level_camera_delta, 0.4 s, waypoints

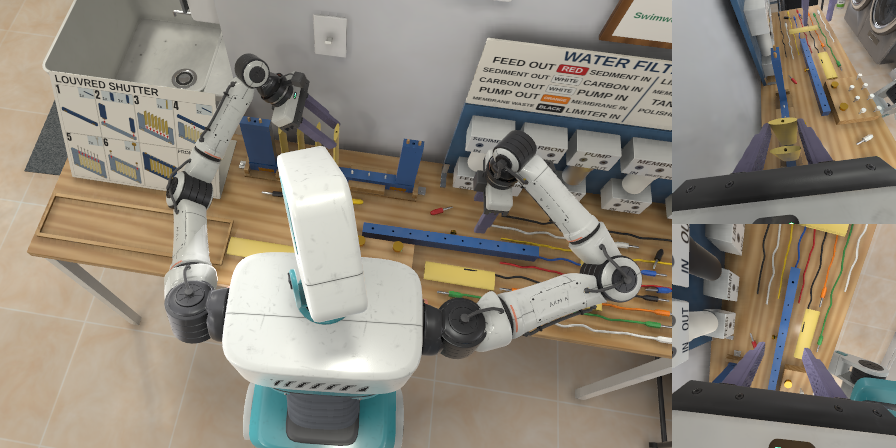R 334 1120 549, 0 100 0, -10 0 -99, 70. L -6 1109 756, 65 75 -11, -16 0 -99, 49. Base. Camera 2106, 0 91 42, 100 0 0

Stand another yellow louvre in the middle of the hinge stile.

L500506500500500500521 B500500500
